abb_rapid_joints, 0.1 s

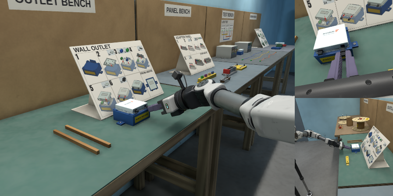R joints -69 73 109 124 -5 -43 109, 796 -45 853, 86 -29 -41, -31 -95 1, 10. Torso joints 631. Base. Camera 562 679 1139, 32 -90 -31, -94 -33 -1
MoveAbsJ [-69.4,73.3,109.3,124.0,-5.4,-42.9,108.7], vmax, fine, tool0;
g_MoveTo 9.9;
Set_torso [631.1];
Set_base [0.0,0.0,0.0];

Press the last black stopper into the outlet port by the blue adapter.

MoveAbsJ [-67.6,73.8,108.7,122.5,-6.3,-43.0,108.7], vmax, fine, tool0;
g_MoveTo 0.0;
